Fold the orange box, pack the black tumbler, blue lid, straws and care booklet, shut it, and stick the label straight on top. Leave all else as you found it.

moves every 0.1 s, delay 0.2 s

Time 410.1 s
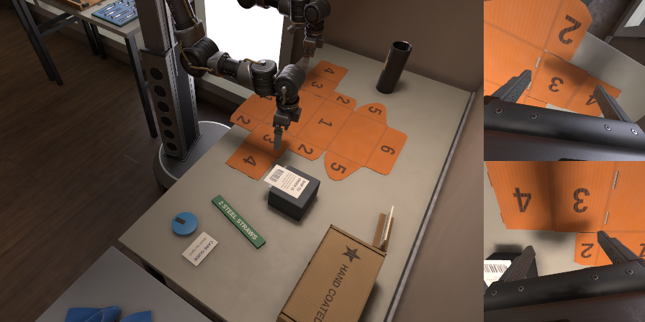C550 R536702448500600500535500594110e470654487 L570702551500600500535500594110e512653603

B496500543
B498500524
hold
R499501497 L501500497
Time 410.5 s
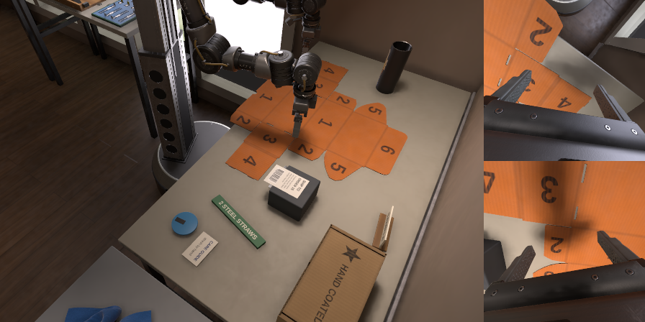C550 R551702463500600500522500598110e479654492 L570702570500600500522500598110e505653612

L500500498
hold
hold
hold
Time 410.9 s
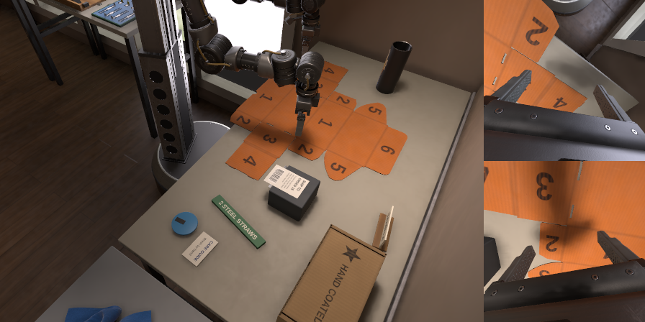C550 R552702463500600500521500598110e480654492 L570702571500600500521500598110e504653612

hold
R501498515498500490460 L508497506496503489460
R501495531496500479460 L515495513492506479460
R498492543494500473460 L517492519489508473460
